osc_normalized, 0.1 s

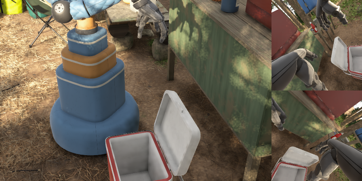R 531 -204 850, -4 -21 -98, 90 41 -12, 79, tips 17 -1 124, 28 94 125, 6 95 125, -17 95 121. L 420 -33 814, 0 0 -100, -100 0 0, 96, tips 17 13 122, 29 -106 123, 6 -107 125, -18 -107 121. Camera 1216 -1414 1458, -45 71 -54, 85 53 -2

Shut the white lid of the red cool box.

[0.124, 0.066, 0.047, -0.021, 0.022, 0.043, -0.64, 0.000, 0.000, 0.000, 0.000, 0.000, 0.000, 0.000, 0.000, 0.000, 0.000, 0.000, 0.000, 0.000, 0.000, 0.000, 0.000, 0.000, 0.000, -1.00, 0.000, 0.000, 0.000, 0.000, 0.000, 0.000, 0.000, 0.000, 0.000, 0.000, 0.000, 0.000]
